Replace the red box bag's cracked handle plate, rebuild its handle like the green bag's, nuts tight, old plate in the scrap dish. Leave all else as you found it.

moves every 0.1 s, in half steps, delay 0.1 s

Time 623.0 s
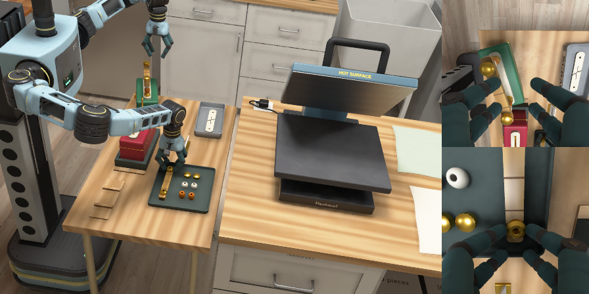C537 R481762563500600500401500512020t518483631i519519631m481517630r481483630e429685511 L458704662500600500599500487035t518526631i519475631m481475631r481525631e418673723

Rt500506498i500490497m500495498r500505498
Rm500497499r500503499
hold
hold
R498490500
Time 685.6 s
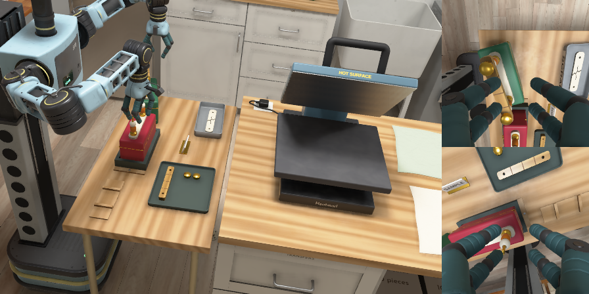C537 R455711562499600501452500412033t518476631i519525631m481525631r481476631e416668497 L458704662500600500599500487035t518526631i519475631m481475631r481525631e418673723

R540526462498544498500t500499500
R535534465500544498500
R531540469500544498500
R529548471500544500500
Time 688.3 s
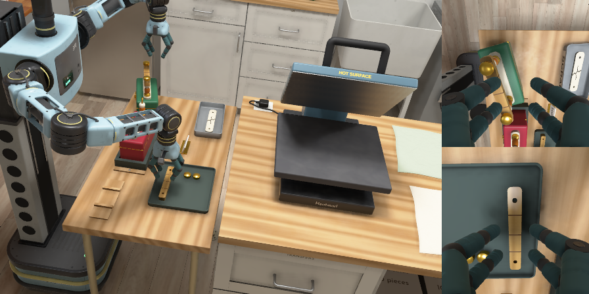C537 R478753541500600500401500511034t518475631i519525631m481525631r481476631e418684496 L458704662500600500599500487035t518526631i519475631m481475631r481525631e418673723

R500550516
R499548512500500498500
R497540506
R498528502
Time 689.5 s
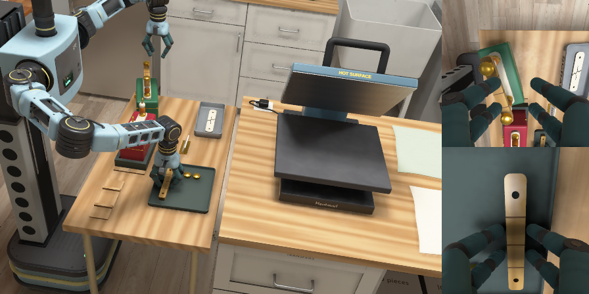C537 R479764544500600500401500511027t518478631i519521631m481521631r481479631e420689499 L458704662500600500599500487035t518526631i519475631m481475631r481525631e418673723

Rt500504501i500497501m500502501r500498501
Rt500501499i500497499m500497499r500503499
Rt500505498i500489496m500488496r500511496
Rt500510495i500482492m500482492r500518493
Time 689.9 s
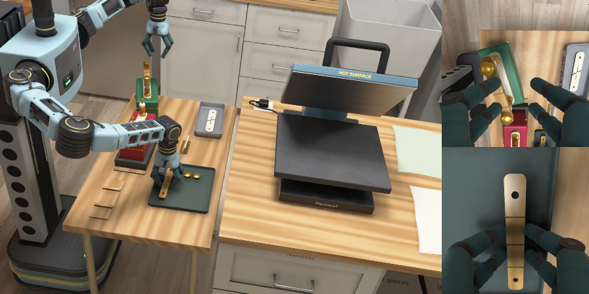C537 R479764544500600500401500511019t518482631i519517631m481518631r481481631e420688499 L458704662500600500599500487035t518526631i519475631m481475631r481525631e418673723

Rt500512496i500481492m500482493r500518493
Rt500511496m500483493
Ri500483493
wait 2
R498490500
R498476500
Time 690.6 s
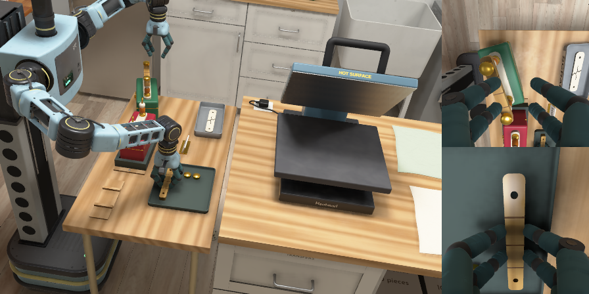C537 R479764544500600500401500511016t518483630i519515630m481516630r481483630e420689499 L458704662500600500599500487035t518526631i519475631m481475631r481525631e418673723

R498452500
R494430503e498468496
R486410517
R477396532
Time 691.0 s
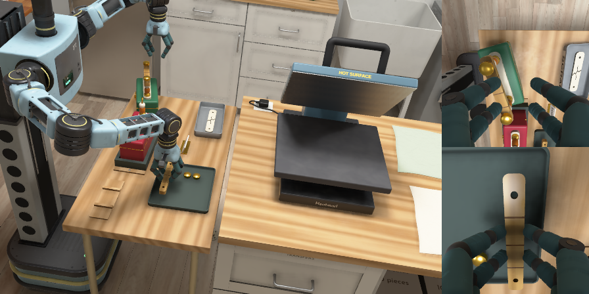C537 R479758544501600500401501511016t518483630i519515630m481516630r481483630e420686498 L459704662500600500599500487035t518526631i519475631m481475631r481525631e418673723

R467394551
R460398563
R455402568500502502500
R453404570
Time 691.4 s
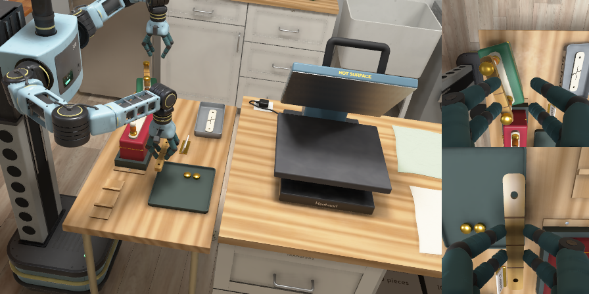C537 R474740552501600500401501511016t518483630i519515630m481516630r481483630e419678498 L458704662500600500599500487035t518526631i519475631m481475631r481525631e418672723

R453404572
R453404572e515452532
R447408573
R437418572
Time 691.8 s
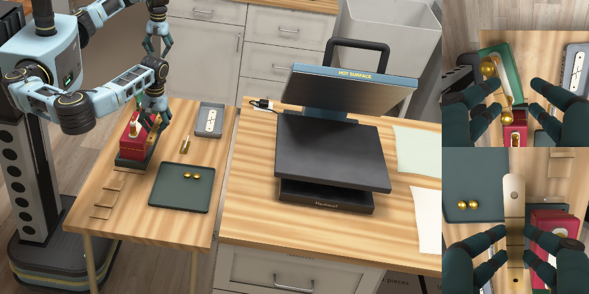C537 R466721566501600500401501512016t518483630i519515630m481516630r481483630e422671502 L458704662500600500599500487035t518526631i519475631m481475631r481525631e418672723

R421440571
R407464566500502500500
R404486557
R413500546
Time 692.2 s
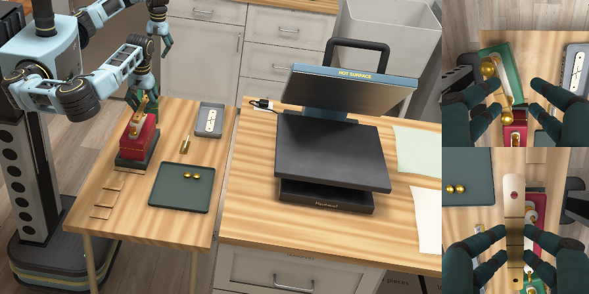C537 R452711578501600500401501513016t518483630i519515630m481516630r481483630e423664507 L458704663500600500599500487035t518526631i519475631m481475631r481525631e418673723

R433506532
R454506520
R475504510
R487500505i500482492
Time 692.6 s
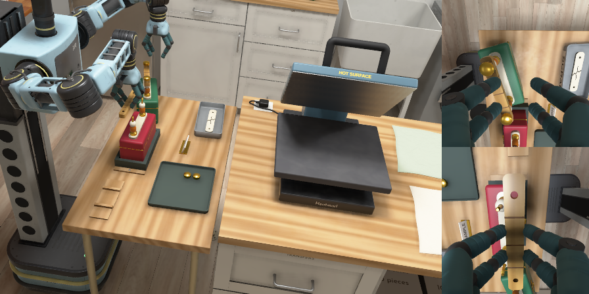C537 R442712583501600500401501513016t518483630i519515630m481516630r481483630e424662509 L458704663500600500599500487035t518526631i519475631m481475631r481525631e418673723

R494500501502500502500
hold
hold
hold
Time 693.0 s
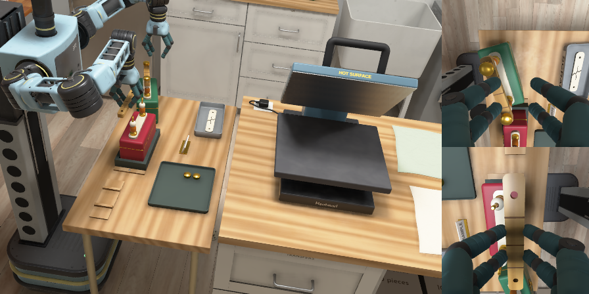C537 R441712584500600500401500513016t518483630i519515630m481516630r481483630e424662509 L458704662500600500599500487035t518526631i519475631m481475631r481525631e418673723

R506500503
R515500507
R527502513
R535502515
R533506515
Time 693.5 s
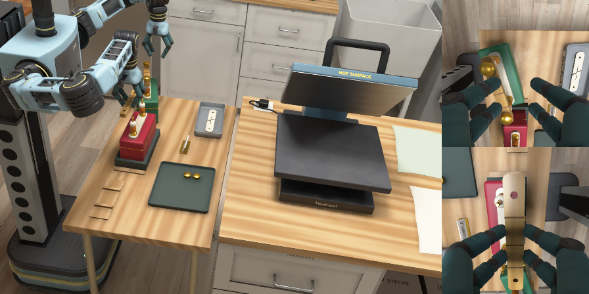C537 R443712585500600500401500513016t518483630i519515630m481516630r481483630e425663511 L458704662500600500599500487035t518526631i519475631m481475631r481525631e418673723

R525510512
R513512507
R504512502
R498510498
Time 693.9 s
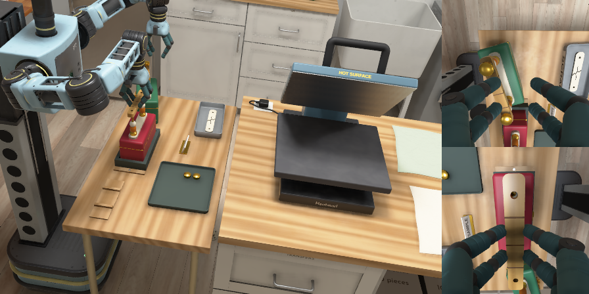C537 R449714588500600500401500513016t518483630i519515630m481516630r481483630e428664514 L459704663500600500599500487035t518526631i519475631m481475631r481525631e418673723

R498512498
R498514498
R498516498
R498518498
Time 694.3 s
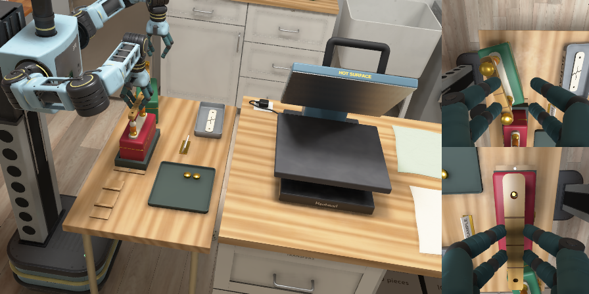C537 R449716588500600500401500513016t518483630i519515630m481516630r481483630e428665514 L458704662500600500599500487035t518526631i519475631m481475631r481525631e418673723

R498518498
R498518498
R496514500
R496510500
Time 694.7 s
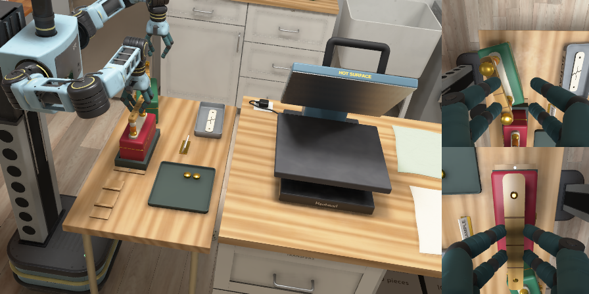C537 R449720587500600500401500513016t518483630i519515630m481516630r481483630e428666514 L458704662500600500599500487035t518526631i519475631m481475631r481525631e418673723

Rm500484494
hold
hold
Rt500508497i500486494m500488496r500513495
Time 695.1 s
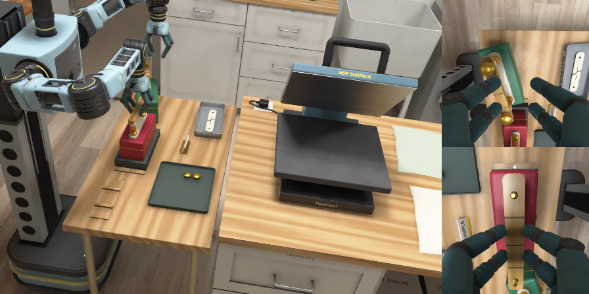C537 R449721588500600500401500513016t518483630i519515630m481516631r481483630e428666514 L458704662500600500599500487035t518526631i519475631m481475631r481525631e418673723

Rt500503499i500495498m500496498r500504498
Rt500499500i500501500m500501500r500499500
Rt500497500i500503500m500503500r500497500
Rt500496500i500504500m500504500r500496500
hold
Ri500504500m500503500r500497500
Rt500498500m500503500
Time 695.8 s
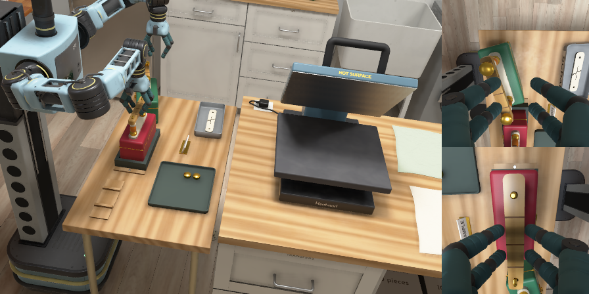C537 R449721588500600500401500513024t518479630i519520631m481520631r481479630e428667514 L458704662500600500599500487035t518526631i519475631m481475631r481525631e418673723

R498498498i500503500r500498500
R498488498
R498476498e496484502
R498454498
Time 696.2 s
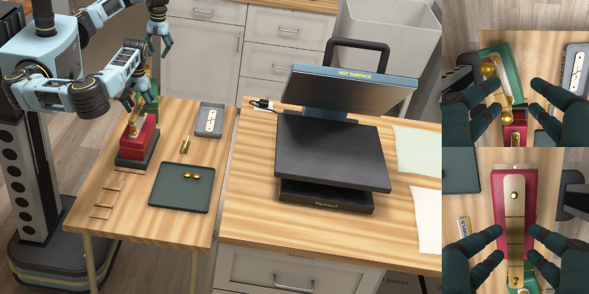C537 R449720588500600500401500513030t518477630i519523631m481523631r481477631e428666514 L459704662500600500599500487035t518526631i519475631m481475631r481525631e418673723

R500438498500498500500t500499500
R512438497500490500500t500499501
R529450495500480500500
R551466489500466500500
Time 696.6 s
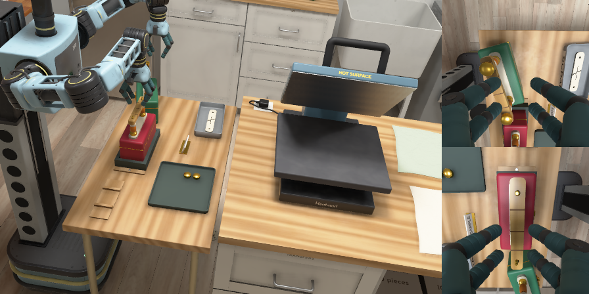C537 R450711587500600500401500510031t518476631i519523631m481523631r481477631e427662514 L458704663500600500599500487035t518526631i519475631m481475631r481525631e418673723

R570482482498454500500
R578498477500444498500
R577512471500440498500t500497500i500503501m500504501r500497501
R569530466500438498500
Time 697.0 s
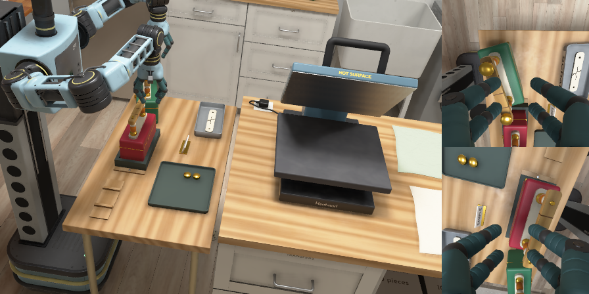C537 R462708585499600500402499482031t518476631i519523631m481523631r481477631e429663516 L459704663500600500599500487035t518526631i519475631m481475631r481525631e418673723

R560548459498438498500t500498500m500503500
R550566455498438498500r500498500
R543578450500438498500i500501500
R539586447500438498500
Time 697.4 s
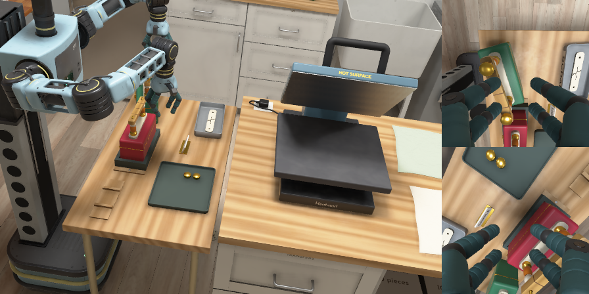C537 R473716578499600500415499448036t518473631i519526631m481526631r481474631e430669516 L458704663500600500599500487035t518526631i519475631m481475631r481525631e418673723

R539588447500438498500
R539588447500438498500
R539588447500438498500
R539588445500438498500
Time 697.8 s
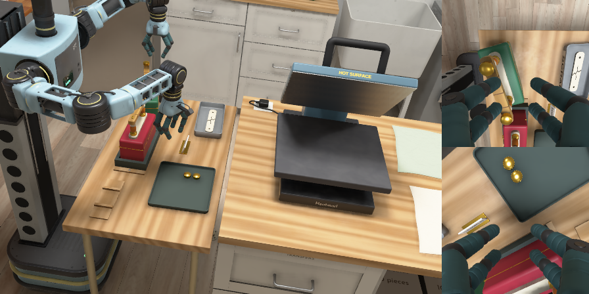C537 R480732569499600500440500420037t518473631i519526631m481526631r481473631e430677512 L458704662500600500599500487035t518526631i519475631m481475631r481525631e418673723

R541588446500438498500
R539582447500442498500
R537574453498448498500
R527556464498460498500
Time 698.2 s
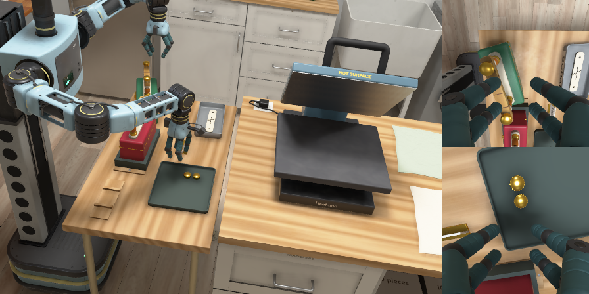C537 R488747560499600500472500404037t518473631i519526631m481526631r481473631e429684511 L459704662500600500599500487035t518526631i519475631m481475631r481525631e418673723

R518538476500472498500
R507520487500484498500
hold
hold
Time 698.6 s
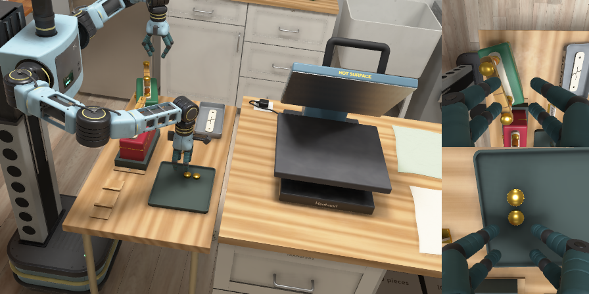C537 R491753556500600500488500401037t518473631i519526631m481526631r481473631e430688511 L458704662500600500599500487035t518526631i519475631m481475631r481525631e418673723

hold
R500510498
R500522498
R500538498
R498548498
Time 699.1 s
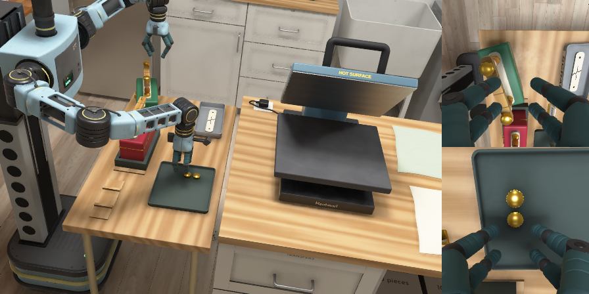C537 R491755556500600500489500401037t518473631i519526631m481526631r481473631e430689511 L458704662500600500599500487035t518526631i519475631m481475631r481525631e418673723

R498548498
R498538498
R498522500
hold
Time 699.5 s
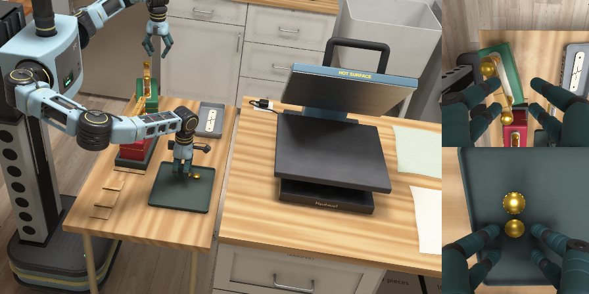C537 R492763556500600500489500401037t518473631i519526631m481526631r481473631e430692512 L459704662500600500599500487035t518526631i519475631m481475631r481525631e418673723

hold
Rt500507500i500493500m500494500r500506500
Rt500513500i500488500m500488500r500512500
Rt500509500i500491500m500491500r500509500
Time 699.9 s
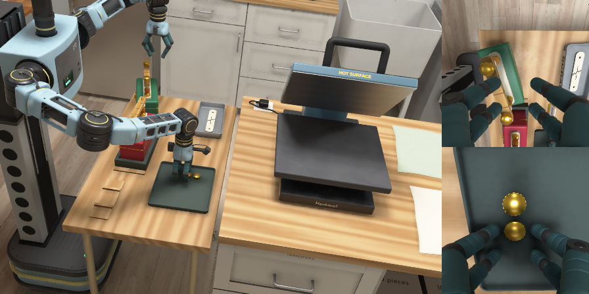C537 R492764556500600500489500401034t518475631i519526631m481526631r481474631e430693513 L458704662500600500599500487035t518526631i519475631m481475631r481525631e418673723

Rt500505498i500491497m500492498r500508498
Rt500508496i500485494m500488495r500513495
Rt500514493i500477489m500480491r500520490
Rt500515494i500477490m500483492
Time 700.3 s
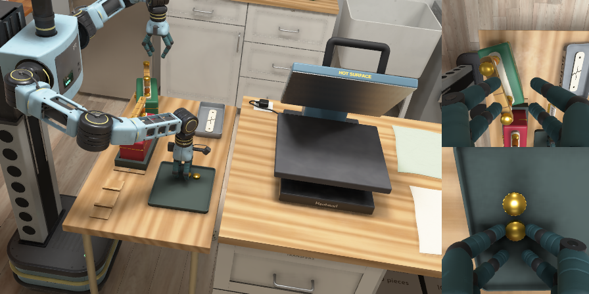C537 R492764556500600500489500401020t518482631i519518631m481514629r481486630e430693512 L458704662500600500599500487035t518526631i519475631m481475631r481525631e418673723

Rt500516494i500476489m500487494r500513494
hold
Rm500490495
Rr500510495
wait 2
R498488498e504488502
R496474500
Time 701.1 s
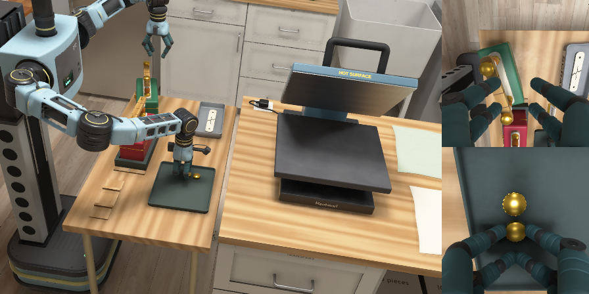C537 R492764556500600500489500401018t518483630i519517631m481506626r481494626e430693512 L458704662500600500599500487035t518526631i519475631m481475631r481525631e418673723

R496450500500498500500
R492430503500490500500
R485416515500468500500
R473414528500442500500
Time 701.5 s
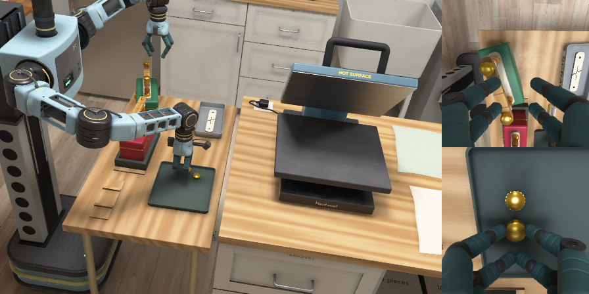C537 R491759556500600500489500401018t518483630i519517631m481506626r481494626e430688511 L459704662500600500599500487035t518526631i519475631m481475631r481525631e418673723

R464420539500422502500
R460426544500410502500
R461430547500404500500
R461432549500400500500
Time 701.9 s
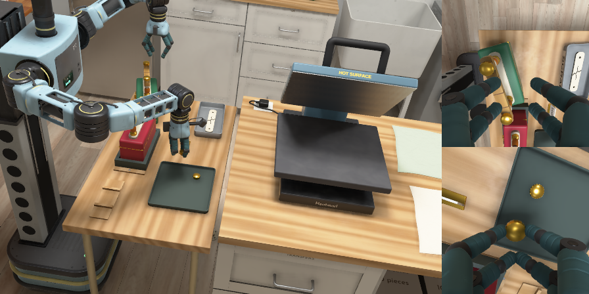C537 R487745561501600500524500403018t518483630i519517631m481506626r481494626e429683510 L458704662500600500599500487035t518526631i519475631m481475631r481525631e418673723

R465432551500400500500
R465432553500400502500
R467432555500402502500
R469432555500402502500
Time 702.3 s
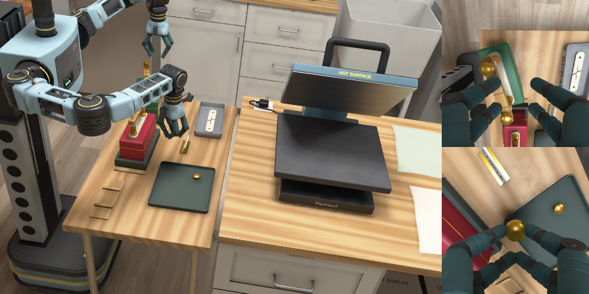C537 R480731571501600500579499439018t518483630i519517631m481506626r481494626e430678512 L458704662500600500599500487035t518526631i519475631m481475631r481525631e418673723

R469432557500402500500
R468432559500402500500
R466434561500402500500
R462440561500402502500e512472541
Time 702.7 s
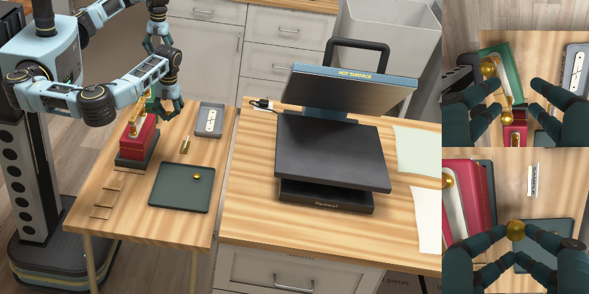C537 R475719581501600500600499494018t518483630i519517631m481506626r481494626e432674518 L459704662500600500599500487035t518526631i519475631m481475631r481525631e418673723

R452454558500402502500e509480533
R443468553500404500500e509486531
R433482548500408500500e506496521
R434492540500416500500e505500514
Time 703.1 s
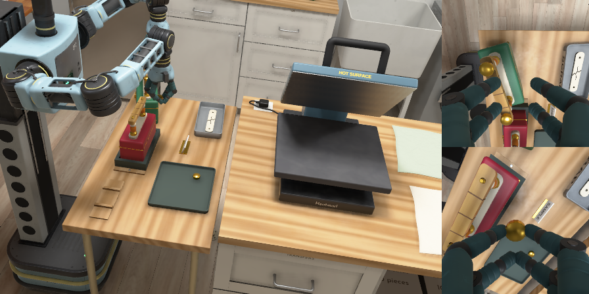C537 R469711590500600500590500544018t518483630i519517631m481506626r481494626e434670524 L459704663500600500599500487035t518526631i519475631m481475631r481525631e418673723

R445498531500434502500
R460500520502456502500
R477500510502476502500
hold
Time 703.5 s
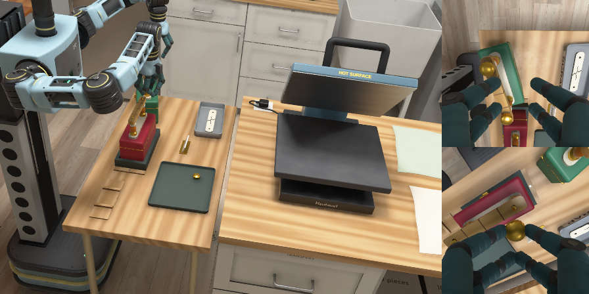C537 R458710598500600500558500582018t518483630i519517631m481506626r481494626e435670526 L458704663500600500599500487035t518526631i519475631m481475631r481525631e418673723

hold
hold
R490506503t500515495i500475489
R485514507
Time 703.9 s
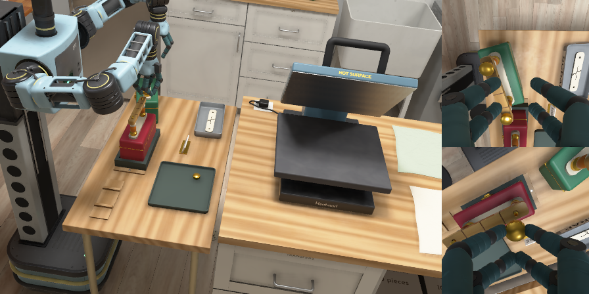C537 R457710598500600500554500584018t518483630i519517631m481506626r481494626e435670526 L459704662500600500599500487035t518526631i519475631m481475631r481525631e418673723

R483522508
R485524507
R490522503
R496520500
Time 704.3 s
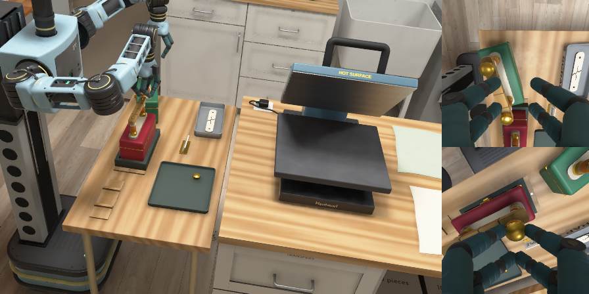C537 R455713600500600500554500584018t518483631i519517631m481506626r481494626e435671527 L458704663500600500599500487035t518526631i519475631m481475631r481525631e418673723

R498516498
R498514498
hold
hold
